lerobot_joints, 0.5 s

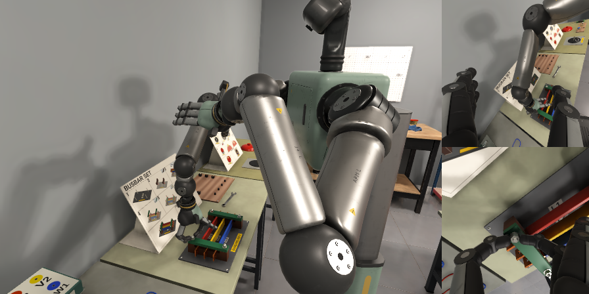R joints 85 4 -130 80 -54 6 -51, 482 -58 903, -8 -6 -99, -78 -62 11, 12, tips 0 -16 129, 23 100 131, 0 14 130, -23 98 133. L joints 42 49 -11 144 -69 0 163, 433 48 1381, 37 -85 -37, -88 -21 -42, 126, tips 0 76 145, 23 -74 147, 0 -74 147, -23 -74 147. Torso joints 928. Base. Camera 395 782 1548, -2 -95 -31, -100 2 1
{"right_j1.pos": 85.4, "right_j2.pos": 4.5, "right_j3.pos": -129.9, "right_j4.pos": 79.9, "right_j5.pos": -54.0, "right_j6.pos": 5.8, "right_j7.pos": -50.7, "right_grip.pos": 10, "right_thumb_x.pos": 0.0, "right_thumb_y.pos": -16.4, "right_thumb_z.pos": 129.2, "right_index_x.pos": 23.0, "right_index_y.pos": 100.1, "right_index_z.pos": 131.5, "right_middle_x.pos": 0.0, "right_middle_y.pos": 13.6, "right_middle_z.pos": 130.4, "right_ring_x.pos": -23.0, "right_ring_y.pos": 97.8, "right_ring_z.pos": 133.3, "left_j1.pos": 42.3, "left_j2.pos": 48.6, "left_j3.pos": -10.8, "left_j4.pos": 144.4, "left_j5.pos": -69.2, "left_j6.pos": 0.0, "left_j7.pos": 163.4, "left_grip.pos": 100, "left_thumb_x.pos": 0.0, "left_thumb_y.pos": 75.7, "left_thumb_z.pos": 144.9, "left_index_x.pos": 23.0, "left_index_y.pos": -74.1, "left_index_z.pos": 146.5, "left_middle_x.pos": 0.0, "left_middle_y.pos": -74.1, "left_middle_z.pos": 146.5, "left_ring_x.pos": -23.0, "left_ring_y.pos": -74.1, "left_ring_z.pos": 146.5, "t1.pos": 927.9, "forward.pos": 0.0, "left.pos": 0.0, "turn_left.pos": 0.0}

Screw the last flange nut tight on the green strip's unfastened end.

{"right_j1.pos": 85.0, "right_j2.pos": 4.4, "right_j3.pos": -129.4, "right_j4.pos": 79.1, "right_j5.pos": -54.7, "right_j6.pos": 6.3, "right_j7.pos": -49.4, "right_grip.pos": 0, "right_thumb_x.pos": 0.0, "right_thumb_y.pos": -11.0, "right_thumb_z.pos": 126.0, "right_index_x.pos": 23.0, "right_index_y.pos": 97.0, "right_index_z.pos": 134.1, "right_middle_x.pos": 0.0, "right_middle_y.pos": 3.1, "right_middle_z.pos": 125.1, "right_ring_x.pos": -23.0, "right_ring_y.pos": 97.3, "right_ring_z.pos": 133.9, "left_j1.pos": 42.3, "left_j2.pos": 48.6, "left_j3.pos": -10.8, "left_j4.pos": 144.4, "left_j5.pos": -69.2, "left_j6.pos": 0.0, "left_j7.pos": 163.4, "left_grip.pos": 100, "left_thumb_x.pos": 0.0, "left_thumb_y.pos": 75.8, "left_thumb_z.pos": 144.9, "left_index_x.pos": 23.0, "left_index_y.pos": -74.1, "left_index_z.pos": 146.5, "left_middle_x.pos": 0.0, "left_middle_y.pos": -74.1, "left_middle_z.pos": 146.5, "left_ring_x.pos": -23.0, "left_ring_y.pos": -74.1, "left_ring_z.pos": 146.5, "t1.pos": 927.8, "forward.pos": 0.0, "left.pos": -0.1, "turn_left.pos": 0.0}
